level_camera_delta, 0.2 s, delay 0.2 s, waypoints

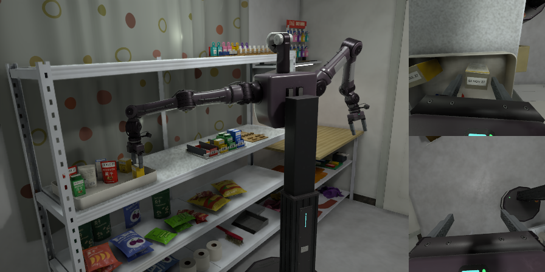R 953 505 1856, 19 95 -23, -84 4 -53, 110. L -384 545 1538, -1 100 2, 62 2 -78, 67. Base. Camera 633, -1 26 97, 100 5 0

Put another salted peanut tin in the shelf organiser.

R501501500500501501500 L498509499499500500500 B500501500
